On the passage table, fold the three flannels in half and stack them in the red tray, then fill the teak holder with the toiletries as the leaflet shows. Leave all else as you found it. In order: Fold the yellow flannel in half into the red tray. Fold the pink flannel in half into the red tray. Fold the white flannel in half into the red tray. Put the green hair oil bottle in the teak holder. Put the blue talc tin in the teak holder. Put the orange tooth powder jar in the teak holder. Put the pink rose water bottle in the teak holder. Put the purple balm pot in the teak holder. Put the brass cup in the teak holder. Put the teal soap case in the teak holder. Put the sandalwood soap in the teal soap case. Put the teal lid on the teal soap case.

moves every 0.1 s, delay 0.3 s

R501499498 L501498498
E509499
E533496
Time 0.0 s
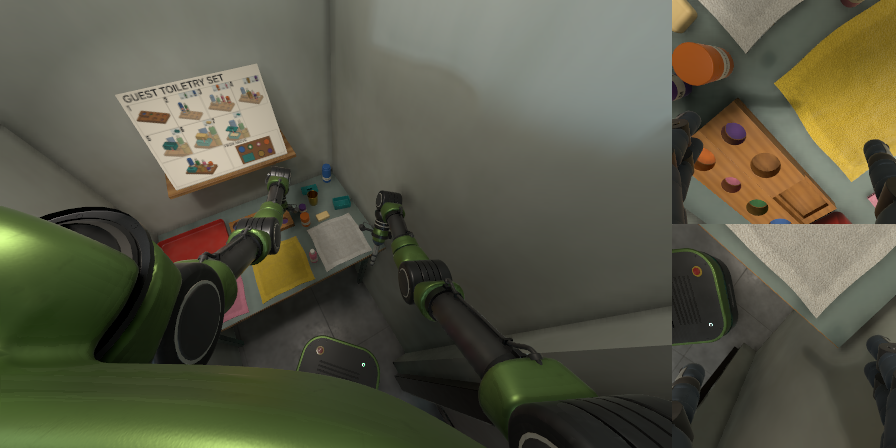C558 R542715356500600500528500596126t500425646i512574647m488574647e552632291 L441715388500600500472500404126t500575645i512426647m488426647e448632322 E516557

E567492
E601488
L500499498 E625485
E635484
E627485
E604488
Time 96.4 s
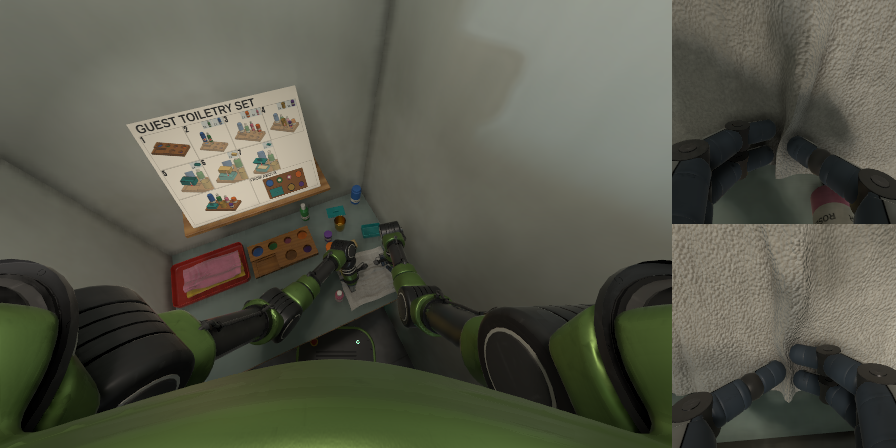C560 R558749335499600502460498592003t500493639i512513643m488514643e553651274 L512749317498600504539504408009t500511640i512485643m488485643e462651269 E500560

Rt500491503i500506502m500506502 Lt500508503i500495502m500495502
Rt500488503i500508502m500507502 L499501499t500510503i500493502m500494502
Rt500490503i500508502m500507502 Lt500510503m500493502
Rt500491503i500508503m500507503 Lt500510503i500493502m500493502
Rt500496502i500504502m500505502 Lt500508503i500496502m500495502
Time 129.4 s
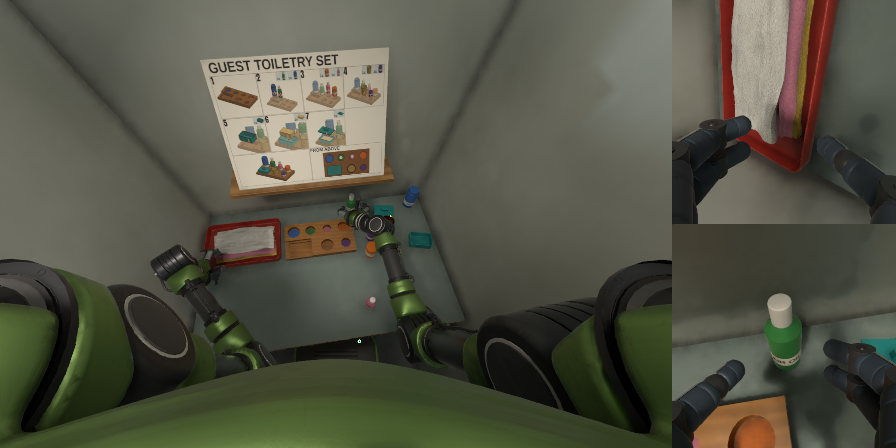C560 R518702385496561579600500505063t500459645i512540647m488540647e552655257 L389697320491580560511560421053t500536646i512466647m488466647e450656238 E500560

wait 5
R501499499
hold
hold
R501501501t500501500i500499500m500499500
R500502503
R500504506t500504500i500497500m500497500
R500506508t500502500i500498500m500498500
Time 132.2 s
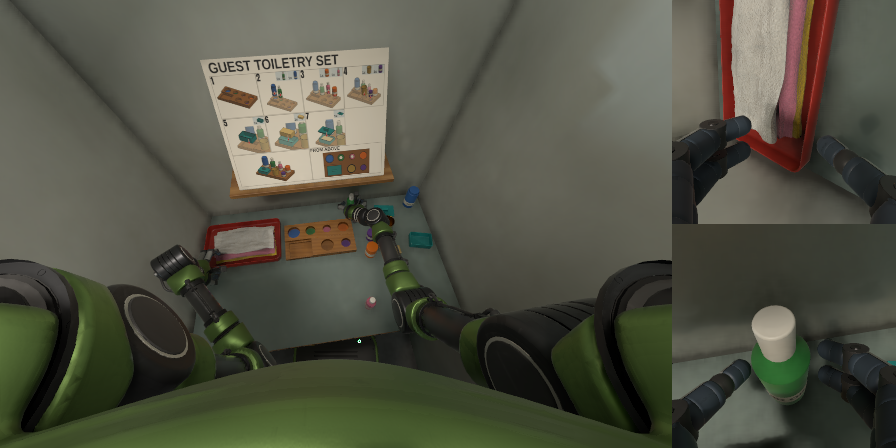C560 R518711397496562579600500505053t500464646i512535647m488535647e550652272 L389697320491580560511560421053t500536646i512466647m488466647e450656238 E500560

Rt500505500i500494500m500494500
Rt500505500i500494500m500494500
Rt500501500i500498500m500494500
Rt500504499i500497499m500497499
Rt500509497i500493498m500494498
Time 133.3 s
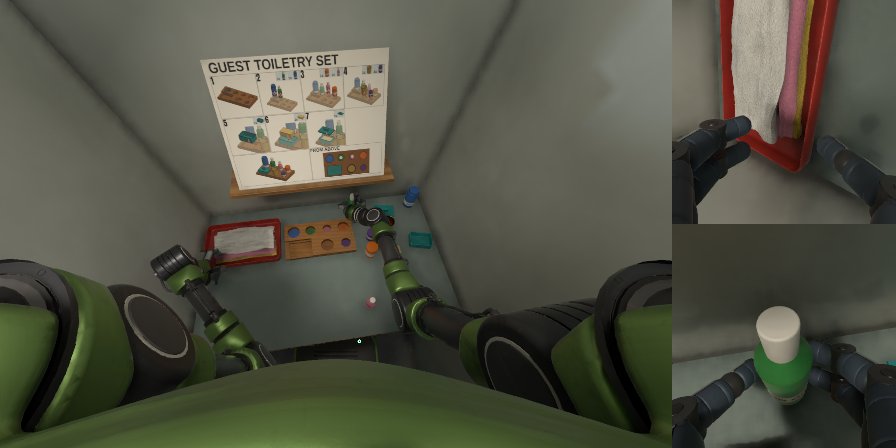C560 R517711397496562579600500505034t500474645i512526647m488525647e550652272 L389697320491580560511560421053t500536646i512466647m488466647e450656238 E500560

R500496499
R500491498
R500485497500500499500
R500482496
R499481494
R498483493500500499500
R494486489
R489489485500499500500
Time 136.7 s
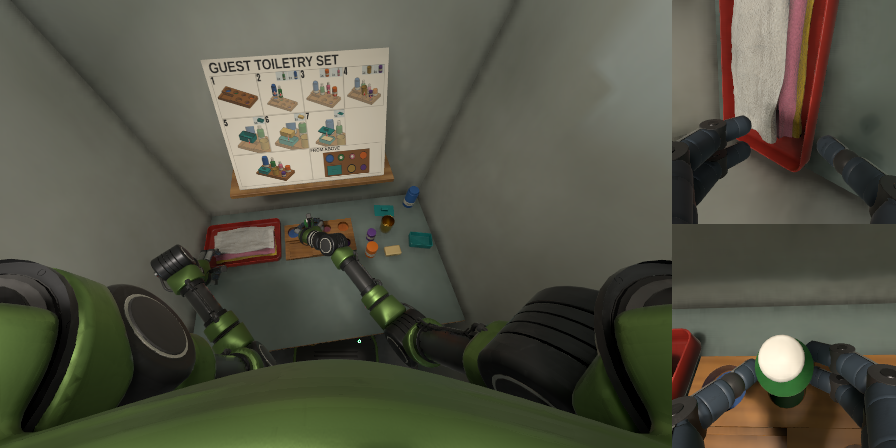C560 R471705366485562577598498521034t500474644i512525646m488525646e546655257 L389697321492580560511560421053t500536646i512466647m488466647e450656239 E500560

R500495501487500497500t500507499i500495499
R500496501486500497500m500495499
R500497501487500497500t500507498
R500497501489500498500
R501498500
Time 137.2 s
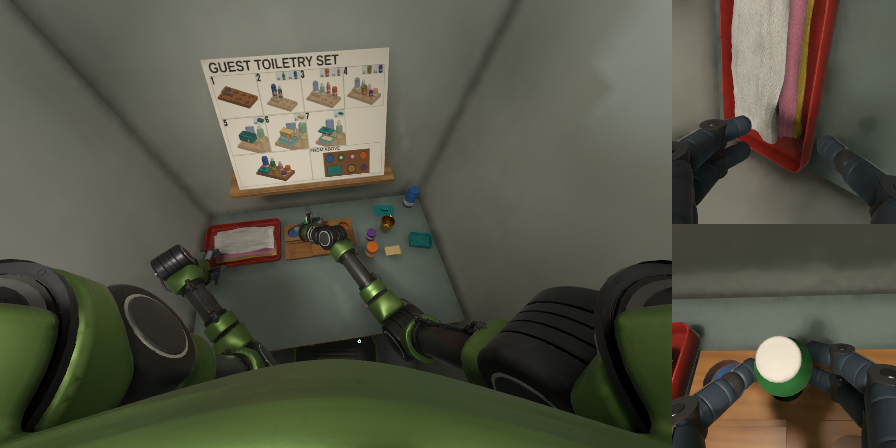C560 R472704366486572569598499521035t500473646i512525646m488525646e544654260 L389697320492580560511560421053t500536646i512466647m488466647e450656238 E500560

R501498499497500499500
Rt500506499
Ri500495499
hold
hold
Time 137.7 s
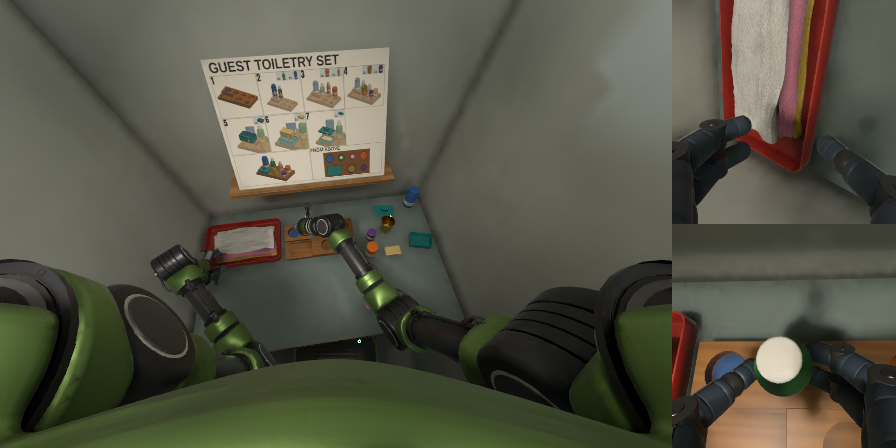C560 R472703366489581558598498521035t500473645i512525646m488525646e542653265 L389697320492580560511560421053t500536646i512466647m488466647e450656238 E500560

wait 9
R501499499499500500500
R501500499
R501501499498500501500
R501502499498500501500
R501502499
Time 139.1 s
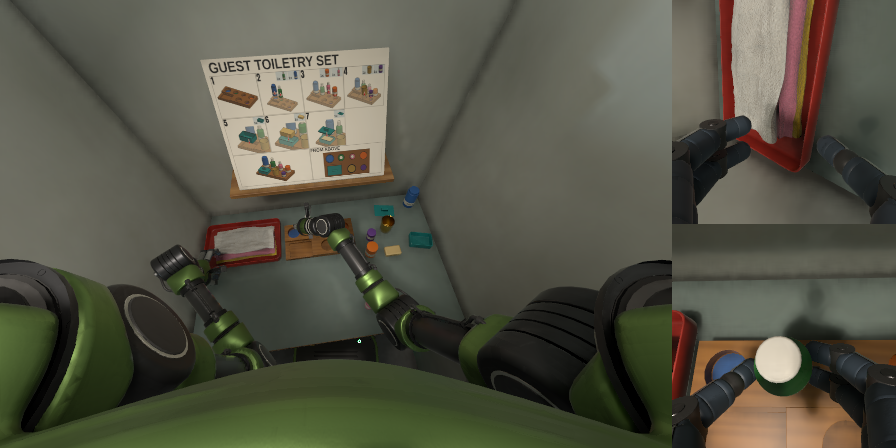C560 R471703366489581557598498521035t500473646i512525647m488525646e541653265 L389697320492580560511560421053t500536646i512466647m488466647e450656238 E500560

R500502499
R500503498
R500503499
R501503499
R501502499
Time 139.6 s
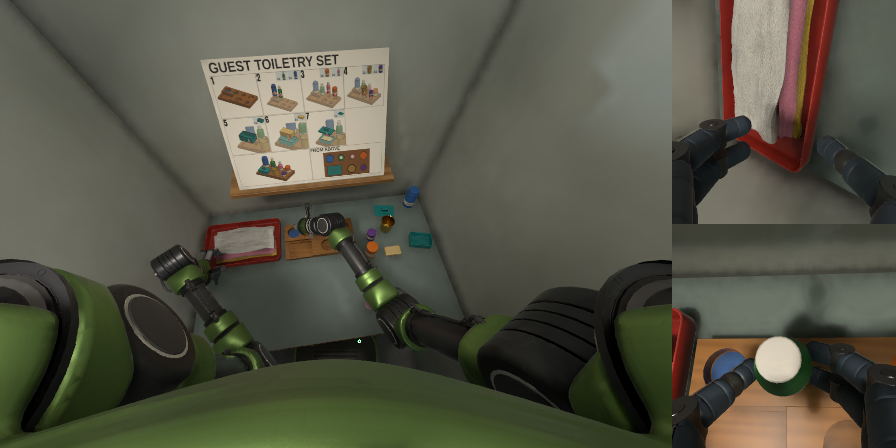C560 R471705367488582555598499521035t500473646i512525647m488525646e541652266 L389697320492580560511560421053t500536646i512466647m488466647e450656238 E500560

hold
hold
hold
R501500499
hold
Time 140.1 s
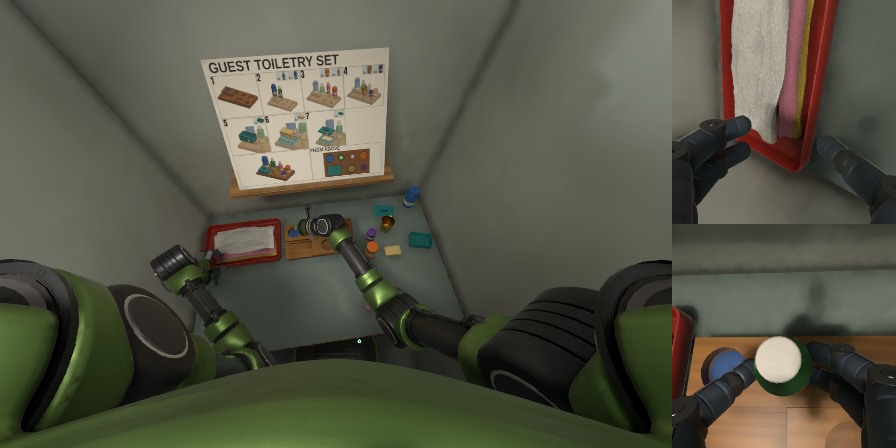C560 R471706366488583555598499521035t500473646i512525647m488525646e541652266 L389697320492580560511560421053t500536646i512466647m488466647e450656238 E500560

R501501499
R501502499
R501503499
R501503499
R501503499
R501503499
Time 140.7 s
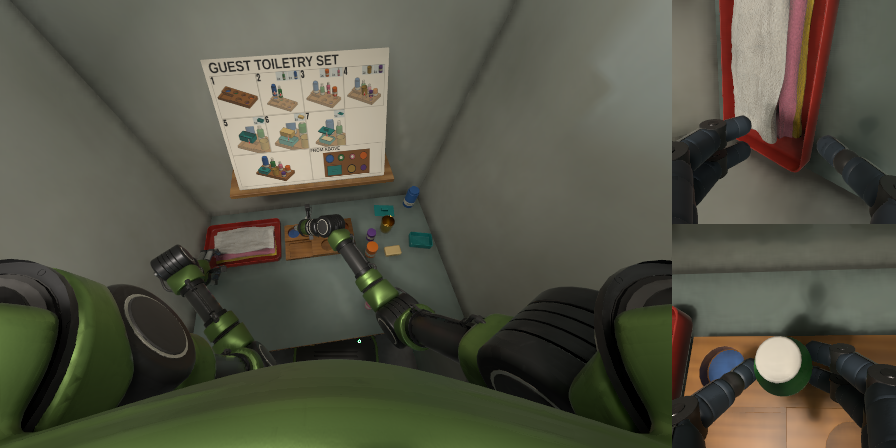C560 R471707366488582555598499521035t500473646i512525647m488525646e541652266 L389697320492580560511560421053t500536646i512466647m488466647e450656238 E500560

R501502499
R500502499
hold
hold
R501501499
hold
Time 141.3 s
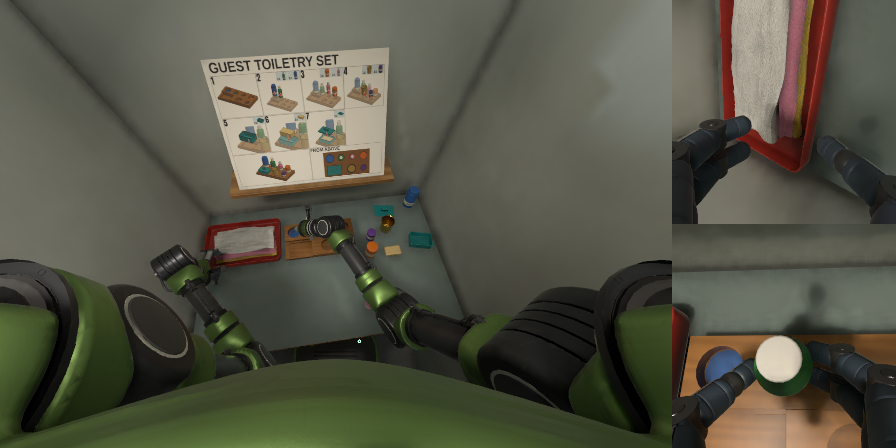C560 R471708367488582556598499521035t500473646i512525647m488525646e541652267 L389697320492580560511560421053t500536646i512466647m488466647e450656239 E500560

hold
Rt500504499i500498499m500498499
Rt500501500i500500501m500500501
Rt500498500i500501500m500501500
Rt500497500i500502500m500503500
Rt500496500i500504500m500504500
Rt500493500i500508500m500508500
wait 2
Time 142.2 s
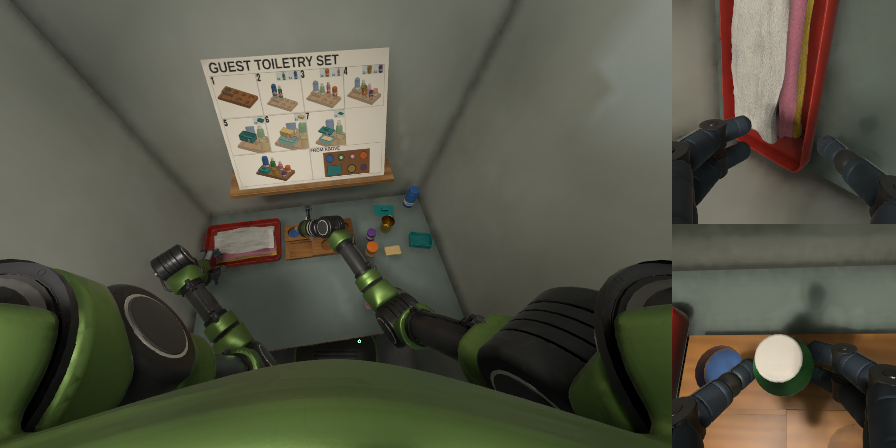C560 R472709367488582555598499521040t500470646i512527647m488527647e541652267 L389697320492580560511560421053t500536646i512466647m488466647e450656239 E500560

hold
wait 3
R501498497
R501496495
R502492492
R503489490
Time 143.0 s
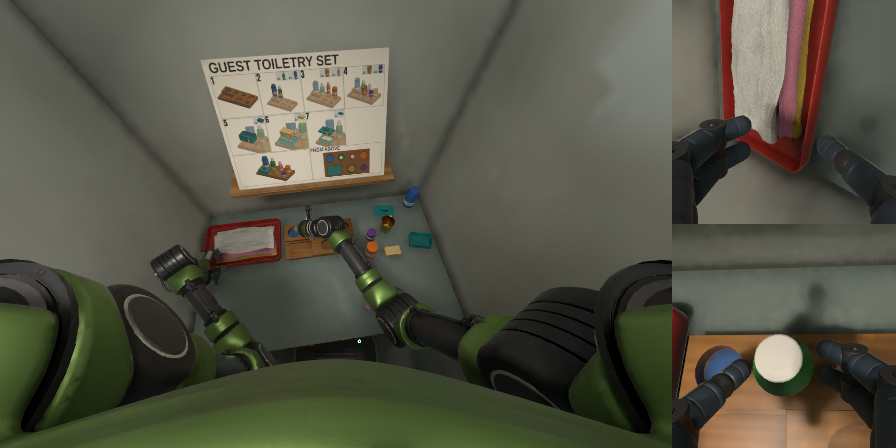C560 R471709367488582555598499521053t500464646i512534647m488535647e541652267 L389697320492580560511560421053t500536646i512466647m488466647e450656238 E500560

R503487488
R504485486t500499500i500501500m500501500
R505483484500501500500
R508480482501502500500t500498500i500502500m500502500
R513478480501505500500
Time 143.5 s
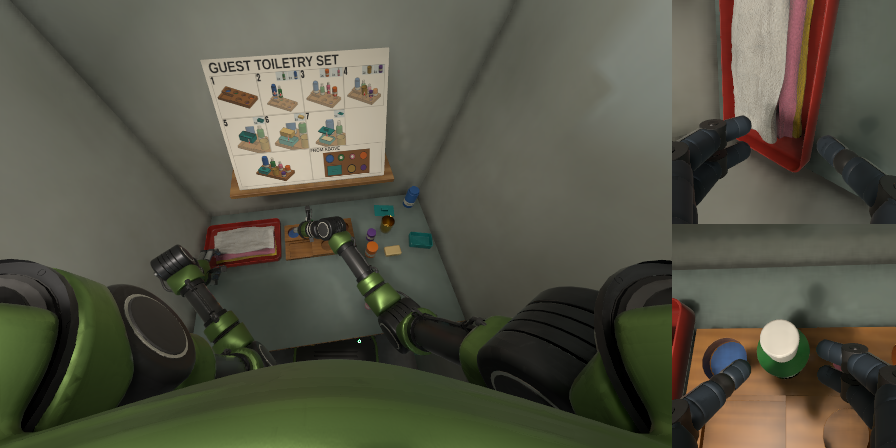C560 R472706364488582555598499521053t500464646i512534647m488535647e542653264 L389697320492580560511560421053t500536646i512466647m488466647e450656238 E500560

R517476480502507500500t500498500i500502500m500502500
R521479484502508500500
R525483489503508500500t500498500i500502500m500502500
R531488496503509499500t500499500
R537490500503510499500t500498500i500502500m500502500
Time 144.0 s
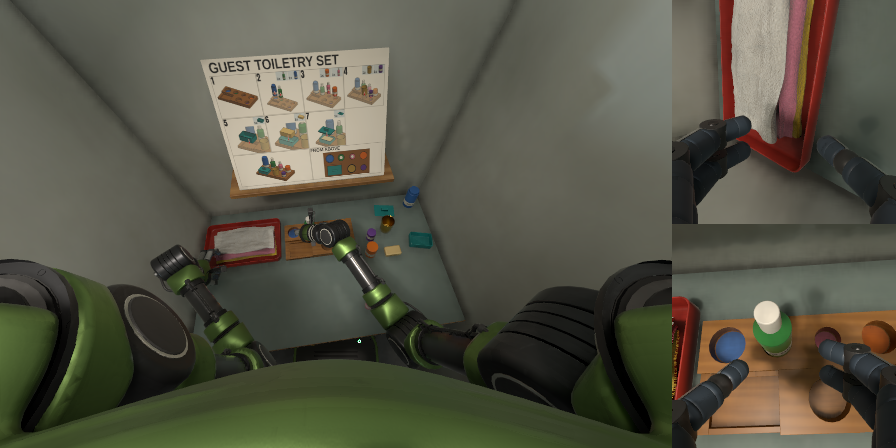C560 R477696355492582557599499516057t500462646i512536647m488536647e547655256 L389697320492580560511560421053t500536646i512466647m488466647e450656239 E500560

R544492502503510499500t500499500
R551493503503511500500t500498500i500502500m500502500
R556493504504511499500
R559494505504512499500i500502500m500502500
R560495506504512499500
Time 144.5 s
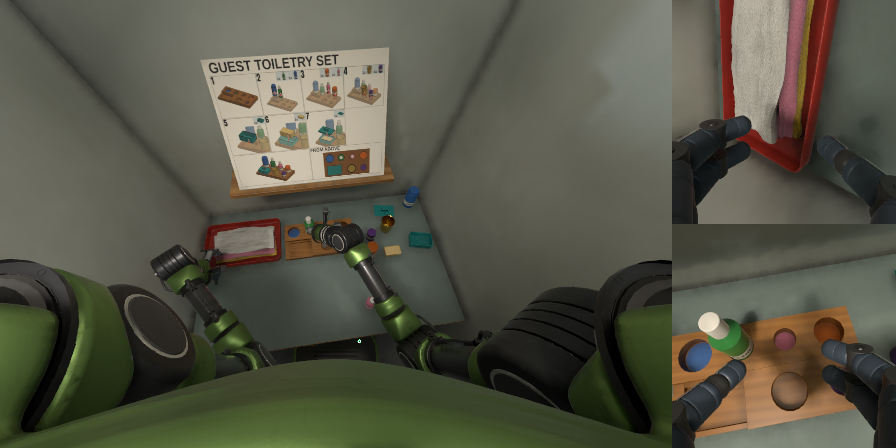C560 R492691354500579561600498502061t500460646i512538647m488538647e553656248 L389697320492580560511560421053t500536646i512466647m488466647e450656239 E500560

R560496507504512499500t500499500
R557497507504511499500i500501500m500501500
R555499507504511499500
R553499510504510499500
R554500513503510499500t500499500i500501500m500501500
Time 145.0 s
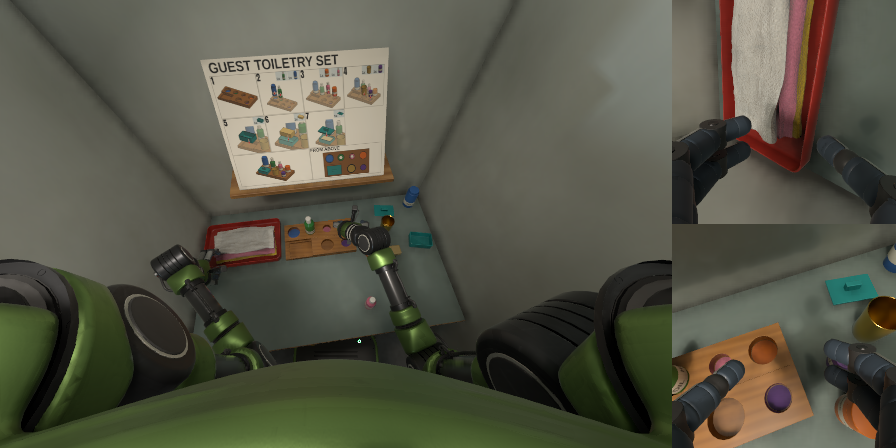C560 R517689358512576564599498485064t500459646i512540647m488540647e557656239 L389697321492580560511560421053t500536646i512466647m488466647e450656239 E500560

R554500518503511499500
R554500522503511499500
R553501526504511499500
R552501528504510499500
R550501530503510499500
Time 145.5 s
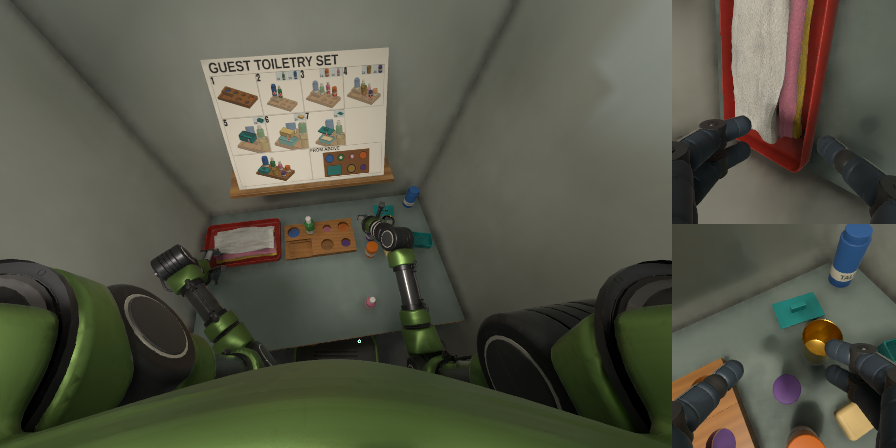C560 R541689363522573565595498469066t500458646i512541647m488541647e556656236 L389697321492580560511560421053t500536646i512466647m488466647e450656239 E500560

R547501530503509499500
R543500529503508499500
R538501527502507500500
R532501525502506500500
R526502523
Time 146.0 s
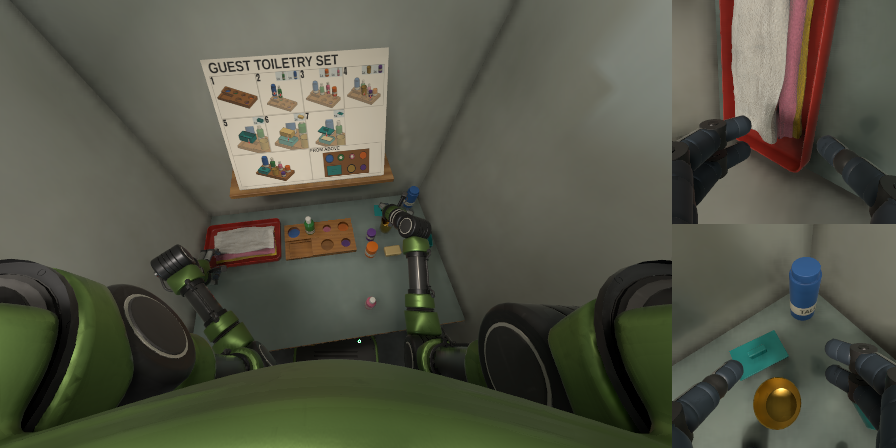C560 R563690376532569564590499456066t500458646i512541647m488541647e555656245 L389697320492580560511560421053t500536646i512466647m488466647e450656239 E500560

R521505521501503499500
R518507521501503499500
R516510521
R514512521501502500500
R512513519
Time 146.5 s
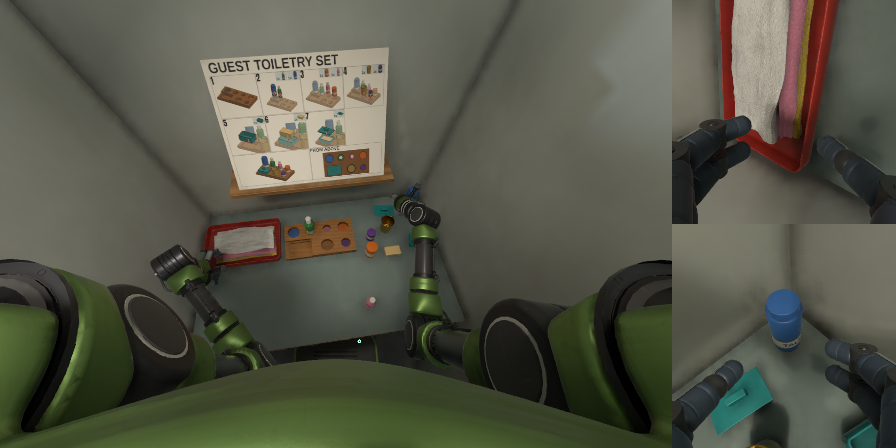C560 R576691387537568563586500450066t500458646i512541647m488541647e556655256 L389697320491580560511560421053t500536646i512466647m488466647e450656239 E500560

R510512516501502500500
R508510512
R505507508
R503503504
hold
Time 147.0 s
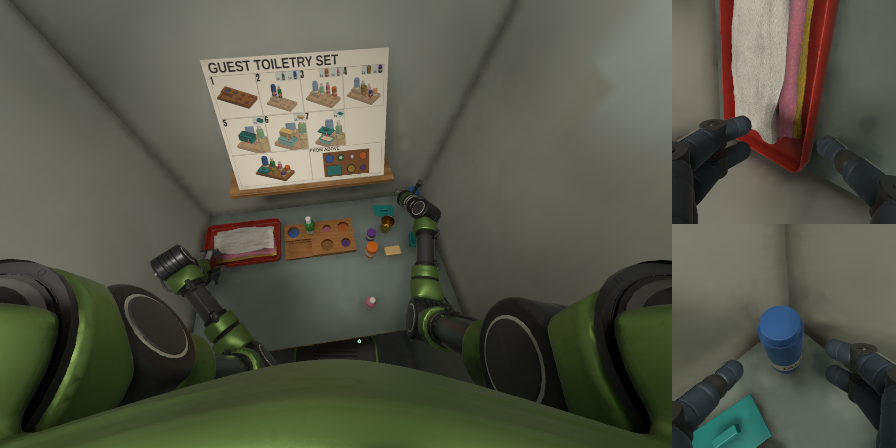C560 R581696395539567563585500447066t500458646i512541647m488541647e558654266 L389697320491580560511560421053t500536646i512466647m488466647e450656238 E500560

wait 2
R501501500
R501502502
R503505505
R504507507t500501500i500499500m500499500
R506509509
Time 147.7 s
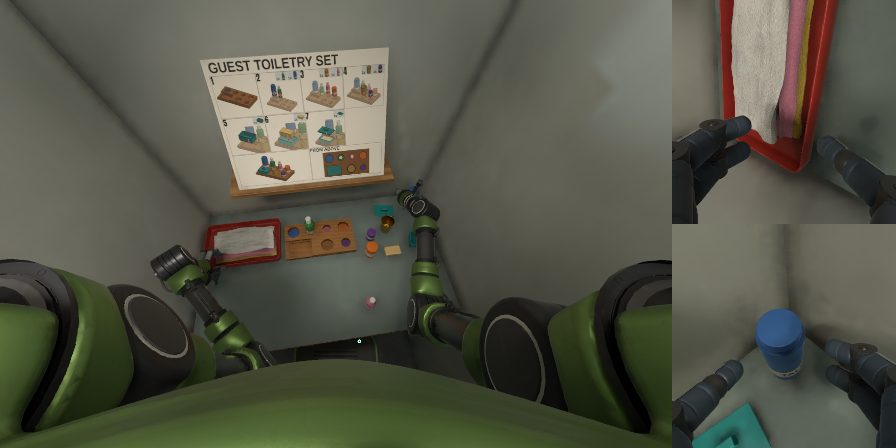C560 R582698397540567563585500447066t500458646i512541647m488541647e559653268 L389697320491580560511560421053t500536646i512466647m488466647e450656238 E500560

R506510510
R507511511
R506511511
R506510510t500504500i500497500m500497500
R505509509t500500499i500499500m500499500
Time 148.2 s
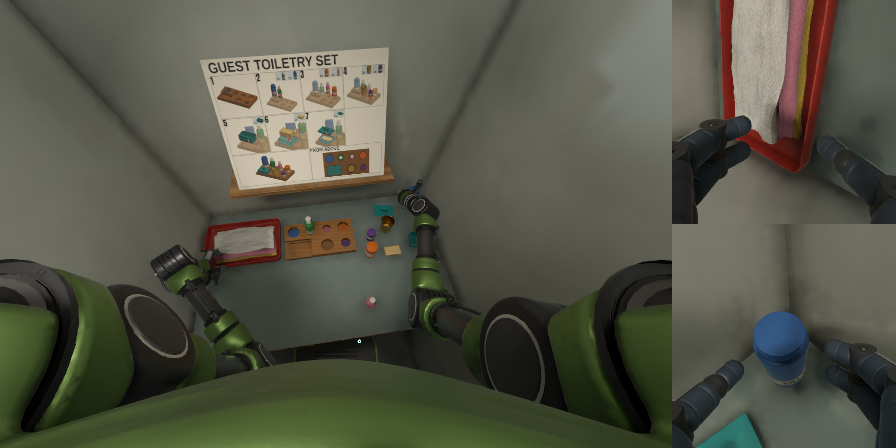C560 R584702401540567563585500447065t500458646i512541647m488541647e560652272 L389697320491580560511560421053t500536646i512466647m488466647e450656238 E500560

R505507506t500504500i500497500m500497500
R504505504t500499500i500500499m500499500
Ri500500499m500501500
Ri500501500m500501500
hold
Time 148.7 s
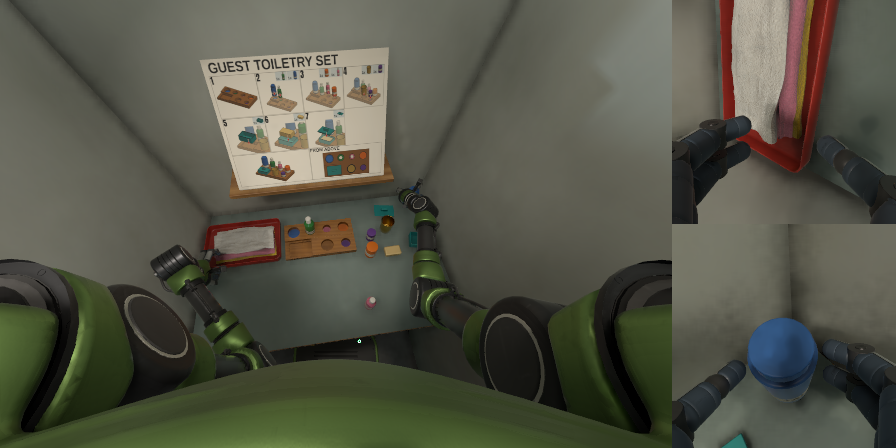C560 R587706405540567563585500447061t500460645i512539647m488539647e562649278 L389697320491580560511560421053t500536646i512466647m488466647e450656238 E500560

hold
Rt500504500i500496500m500496500
Rt500505500i500495500m500495500
Rt500505500i500495500m500495500
Rt500505500i500495500m500495500
Rt500505500i500495500m500495500
Rt500505500i500495500m500495500
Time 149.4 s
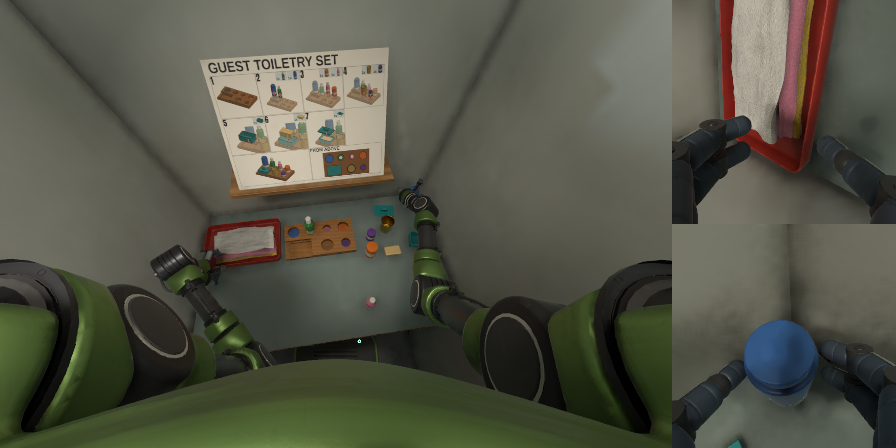C560 R587707406540567563585500447057t500462646i512537646m488536647e562649279 L389697320491580560511560421053t500536646i512466647m488466647e450656238 E500560

Rt500499500i500495500m500495500
Rt500502500i500499500m500499500
Rt500507498i500497499m500496499
Rt500513497i500494498m500494498
Rt500513497i500492498m500492498
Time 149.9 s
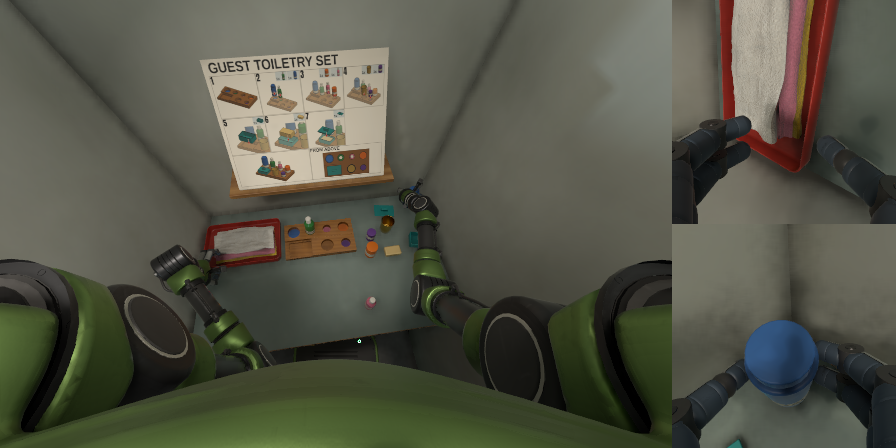C560 R587707406540567563585500447048t500466646i512531647m488531647e562649279 L389697320491580560511560421053t500536646i512466647m488466647e450656238 E500560

hold
Ri500491499
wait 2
R500498499
R500497499
R499495499
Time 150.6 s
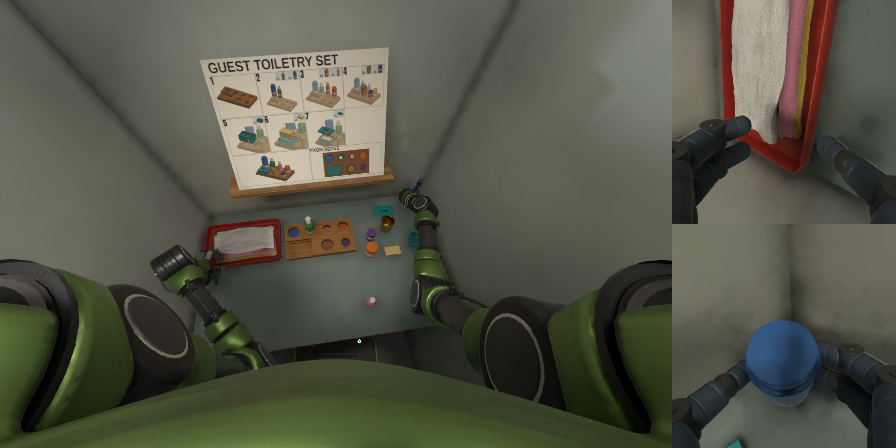C560 R587707406540567563585500447045t500468645i512531647m488531646e562649279 L389697320491580560511560421053t500536646i512466647m488466647e450656238 E500560

R499493498
R499492498
R499491497
R498490496
R497489495
R496486494
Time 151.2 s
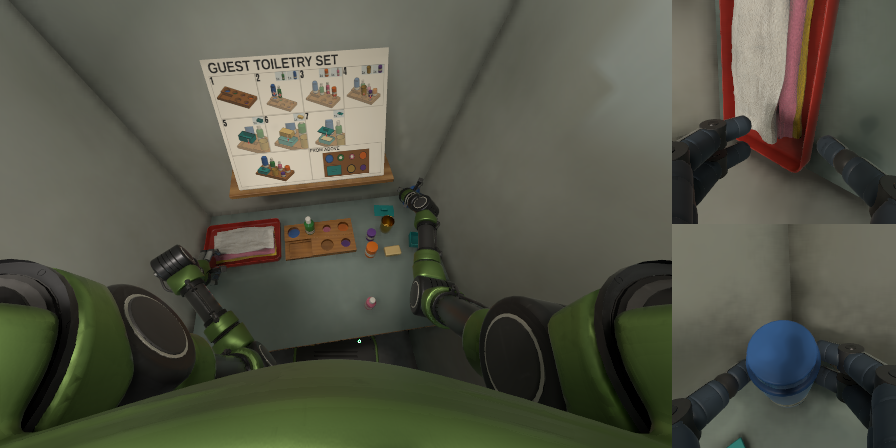C560 R587705406539567563585500447045t500468645i512531647m488531646e562649278 L389697320491580560511560421053t500536646i512466647m488466647e450656238 E500560

R495484492
R495483491
R495485490
R496487492
R496491494
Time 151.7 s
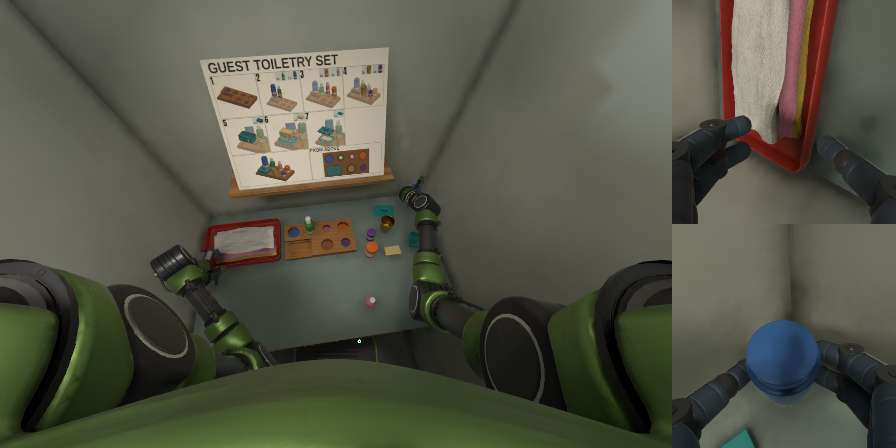C560 R586701404540567563585500447045t500468645i512531647m488531646e561650275 L389697320491580560511560421053t500536646i512466647m488466647e450656238 E500560

R498494496
R499496498
hold
hold
R497499498500499500500
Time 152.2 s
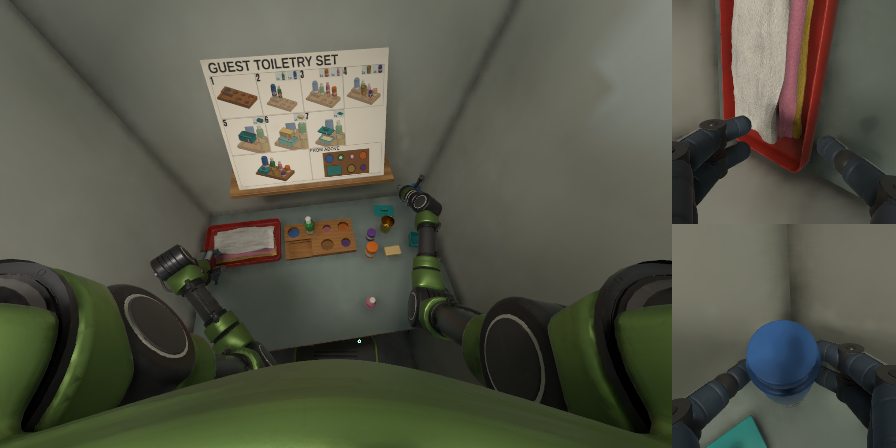C560 R584696401540567563585500447045t500468645i512531647m488531646e560652272 L389697320491580560511560421053t500536646i512466647m488466647e450656238 E500560

R492499497
R485498494500498500500
R478498492500497500500
R472498490500496500500
R467499489500495500500
R464498488500494500500
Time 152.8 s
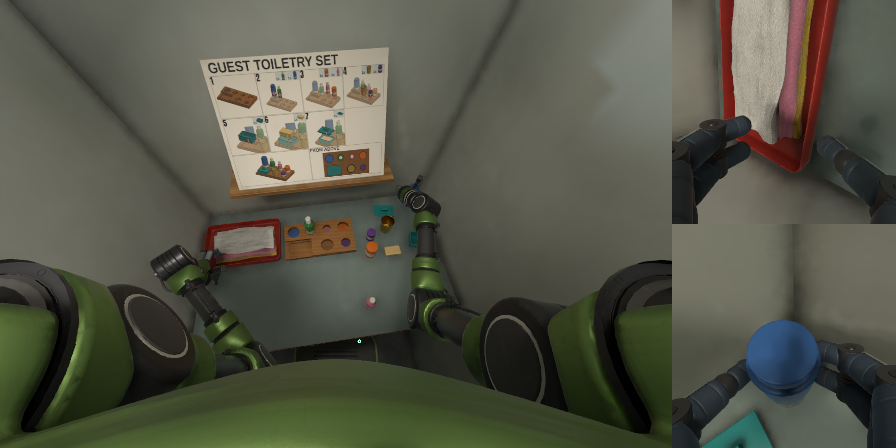C560 R582696400539567563585500448045t500468645i512531647m488531646e559652271 L389697320491580560511560421053t500536646i512466647m488466647e450656238 E500560

R462499486499494500500
R462498486500494500500
R463498486500495500500
R464498487500495500500
R464499487500495500500
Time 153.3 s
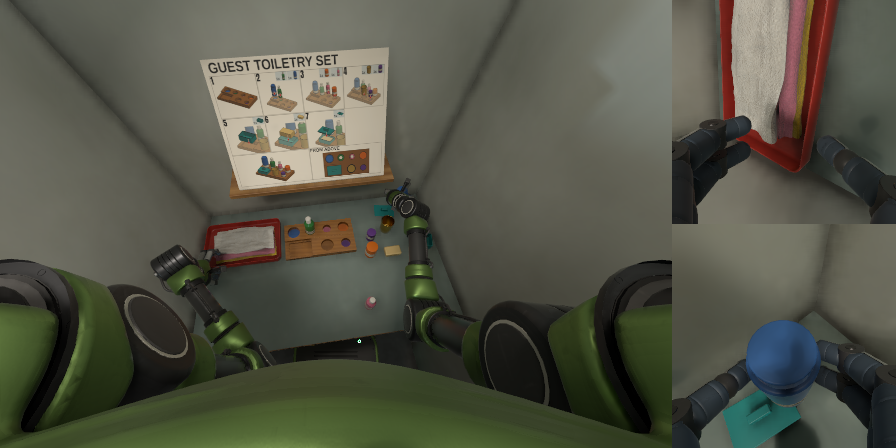C560 R568695396534567566589500454045t500468645i512531647m488531646e556654265 L389697320491580560511560421053t500536646i512466647m488466647e450656238 E500560

R463500486500494500500
R461499485500494500500
R460499484500494500500
R459498484500495501500
R460499483500495501500
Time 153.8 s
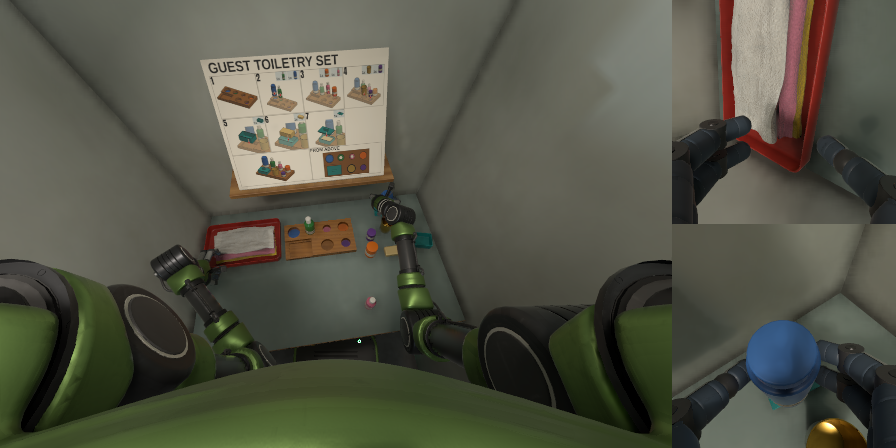C560 R551695391529567568592499461045t500468645i512531647m488531646e554655259 L389697320491580560511560421053t500536646i512466647m488466647e450656238 E500560

R460499482500494500500
R461499482500494500500
R462499481500494500500
R464499479500495501500
R466499476500495500500
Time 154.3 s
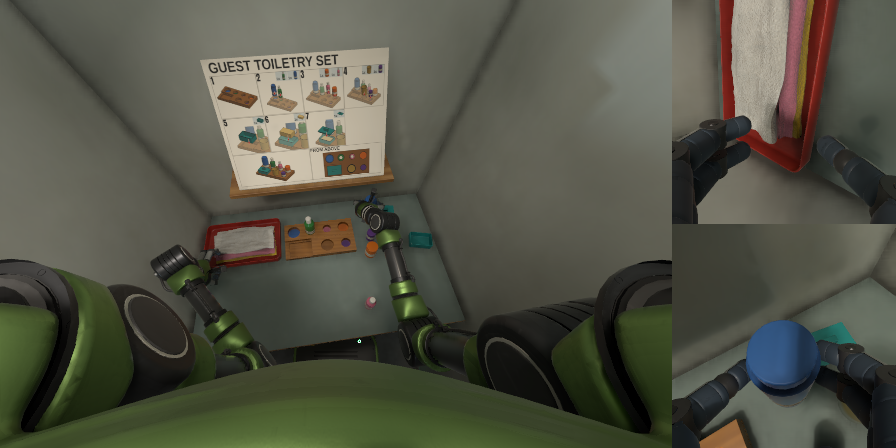C560 R534695384523568570595499469045t500468645i512531647m488531646e553655254 L389697320491580560511560421053t500536646i512466647m488466647e450656238 E500560

R467499473501495500500
R468500470501495500500
R469500468500495501500
R470500467500495501500
R470499468500495500500
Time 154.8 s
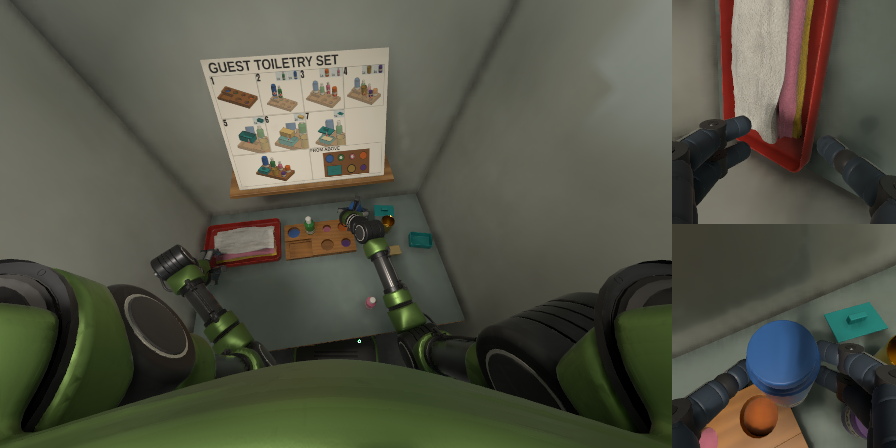C560 R518695375518567572597499476045t500468645i512531647m488531646e553656249 L389697320491580560511560421053t500536646i512466647m488466647e450656238 E500560

R469500469500495500500
R469499472500495500500
R468500474500495500500
R467500479500496500500t500510498i500490497m500491498
R466500483500496501500
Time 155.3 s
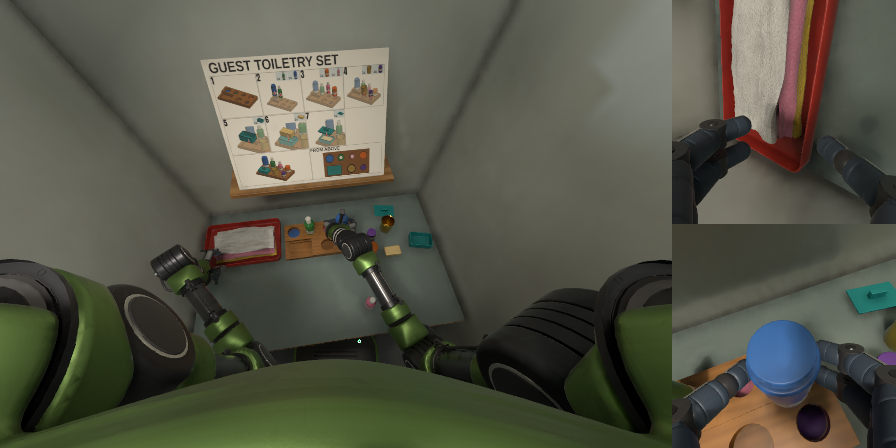C560 R504695362513567573599499483045t500468645i512531647m488531646e556656242 L389697320491580560511560421053t500536646i512466647m488466647e450656239 E500560

R465500485500496501500
R464499486500495501500
R463500487500495500500
R464500488500496500500
R466499490500497500500
